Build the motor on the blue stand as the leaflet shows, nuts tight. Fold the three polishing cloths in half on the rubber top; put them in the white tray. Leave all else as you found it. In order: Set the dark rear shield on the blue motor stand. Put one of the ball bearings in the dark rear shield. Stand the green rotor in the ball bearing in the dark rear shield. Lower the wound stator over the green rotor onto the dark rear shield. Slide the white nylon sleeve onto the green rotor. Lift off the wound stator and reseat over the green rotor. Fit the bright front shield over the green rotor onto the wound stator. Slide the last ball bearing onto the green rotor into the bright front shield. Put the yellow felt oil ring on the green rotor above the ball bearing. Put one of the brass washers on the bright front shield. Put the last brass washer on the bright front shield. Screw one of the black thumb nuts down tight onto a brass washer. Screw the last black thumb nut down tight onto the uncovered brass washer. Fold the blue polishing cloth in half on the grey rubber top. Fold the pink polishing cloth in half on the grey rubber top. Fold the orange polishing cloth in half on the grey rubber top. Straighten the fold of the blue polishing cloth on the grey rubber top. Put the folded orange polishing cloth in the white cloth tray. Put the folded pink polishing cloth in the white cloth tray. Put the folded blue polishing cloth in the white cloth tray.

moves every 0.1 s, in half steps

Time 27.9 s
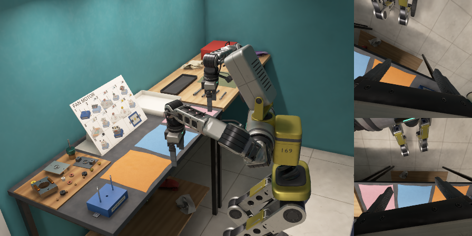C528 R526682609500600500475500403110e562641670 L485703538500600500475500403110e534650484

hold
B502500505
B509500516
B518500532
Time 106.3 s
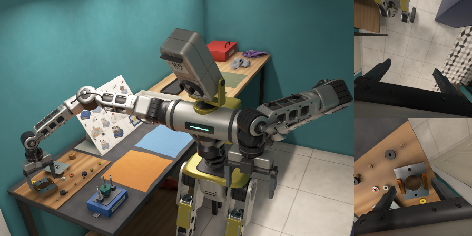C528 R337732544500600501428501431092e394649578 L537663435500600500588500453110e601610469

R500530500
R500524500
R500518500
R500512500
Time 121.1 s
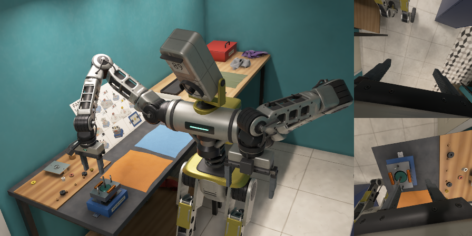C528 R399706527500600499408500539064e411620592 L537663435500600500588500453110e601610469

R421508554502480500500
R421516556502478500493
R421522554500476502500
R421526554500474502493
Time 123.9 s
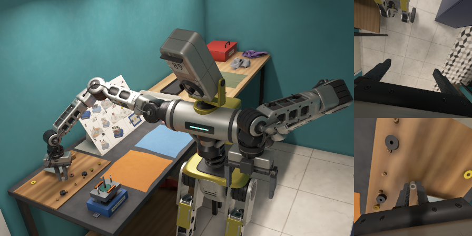C528 R352740560500600500400500491017e401647597 L537663435500600500588500453110e601610469

R500500500500500500495
R500500500500500500495
hold
hold
R500500500500500500495
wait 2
R500490500
R500478500
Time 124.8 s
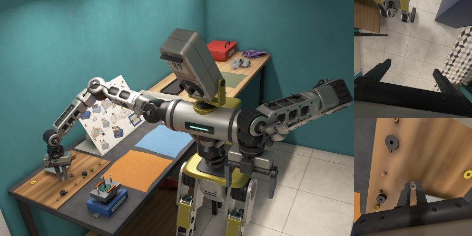C528 R352739560500600500400500491015e401647597 L537663435500600500588500453110e601610469

R500466498
R502458498
R502446498
R506438497500502500500
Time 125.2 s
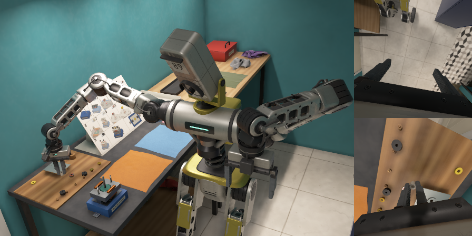C528 R352730560500600500400500491015e403641599 L537663435500600500588500453110e601610469

R521432486500508500500
R538432473500514498500
R557444461500522498500
R570456452500526500500
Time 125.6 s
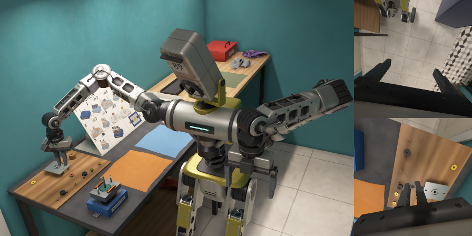C528 R360716554500600500400500501015e408632600 L537663435500600500588500453110e601610469

R574462448500528500500
R575464446498530498500
R575466446498528498500
R574466448500528498500
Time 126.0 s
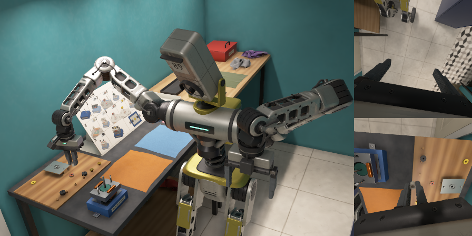C528 R376708543500600500402500522015e412624599 L537663435500600500588500453110e601610469

R574472450500526500500
R572478450500522500500
R568486453498516498500
R564492457498514498500
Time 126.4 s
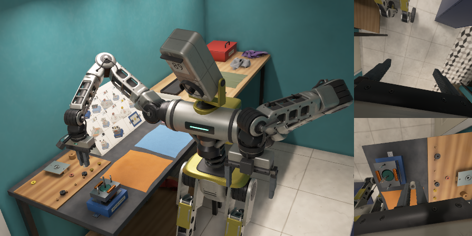C528 R392703532500600500407500538015e413619595 L537663435500600500588500453110e601610469

R557496463500510500500
R553498466500508500500e498482470
R549500470498508498500
R542500471498506498500
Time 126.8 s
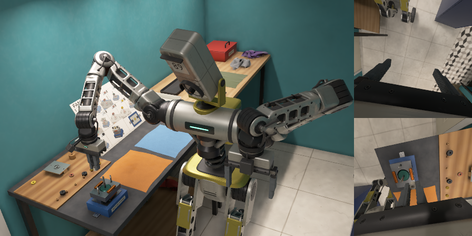C528 R404702524500600500410500545015e412616589 L537663435500600500588500453110e601610469

R534502477500506500500
R528506482500504500500
R517512489
R508518495
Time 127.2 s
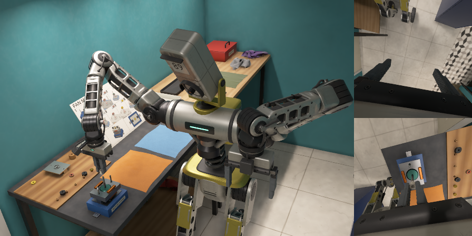C528 R410703520500600500412500547015e411614584 L537663435500600500588500453110e601610469

R502516498
R500510500
hold
hold
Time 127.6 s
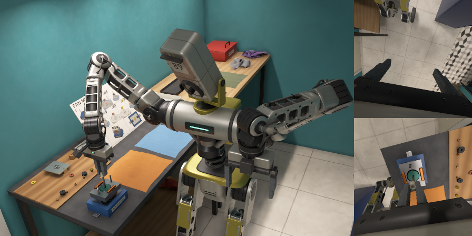C528 R410706520500600500412500547015e411615583 L537663435500600500588500453110e601610469

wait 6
R498504500
hold
R500506500
R500506500
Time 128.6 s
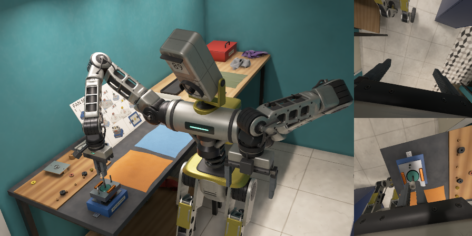C528 R410706520500600500412500547015e410615582 L537663435500600500588500453110e601610469

R500506500
R500506500
R500506500
R500506500
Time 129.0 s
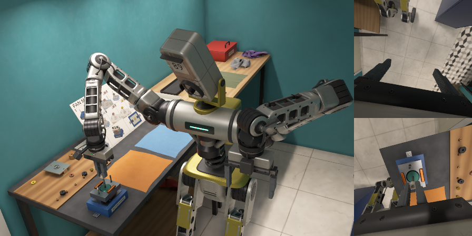C528 R410708520500600500412500547015e410615582 L537663435500600500588500453110e601610469

R500504500
R500504500
hold
hold
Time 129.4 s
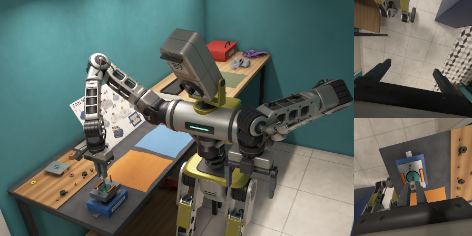C528 R410709520500600500412500547015e409616581 L537663435500600500588500453110e601610469

hold
R500502500
R500506500
R500510500
R500512500
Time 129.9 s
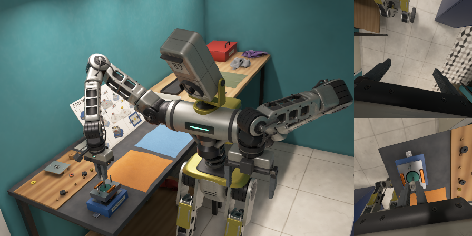C528 R410710520500600500412500547015e409616581 L537663435500600500588500453110e601610469

R500516500
R500520500
R500522500
R500522500
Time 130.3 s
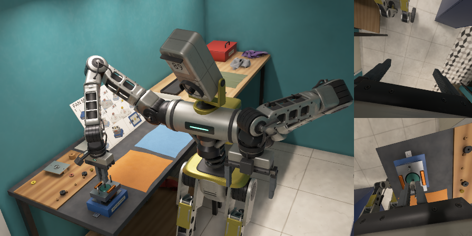C528 R410715520500600500412500547015e407617579 L537663435500600500588500453110e601610469

R500522500
R500518500
R500514500
R500512500
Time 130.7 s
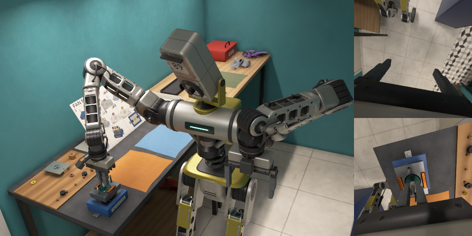C528 R410718520500600500412500547015e406618577 L537663435500600500588500453110e601610469

R500508500
R500504500
R500502500
hold
hold
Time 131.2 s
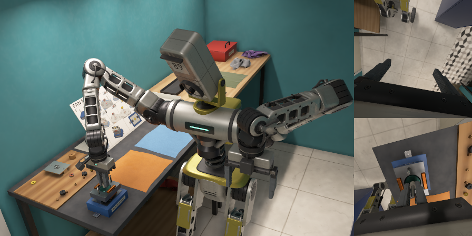C528 R410719520500600500412500547015e405619576 L537663435500600500588500453110e601610469

R500502500
R500504500
R500506500
R500506500
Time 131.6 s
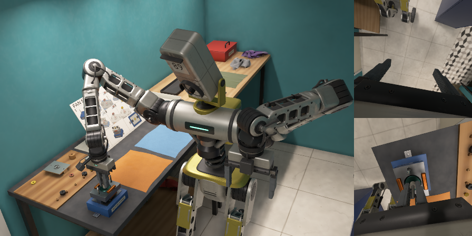C528 R410720520500600500412500547015e405619576 L537663435500600500588500453110e601610469

R500504500
R500504500
R500502500
hold
hold
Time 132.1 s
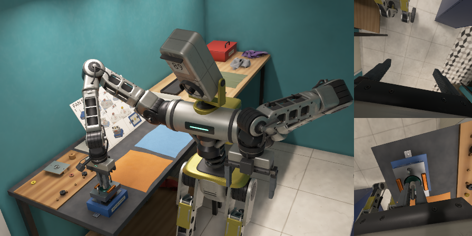C528 R410721520500600500412500547015e405619575 L537663435500600500588500453110e601610469

R500502500500502500515
hold
R500502500500500500500
hold
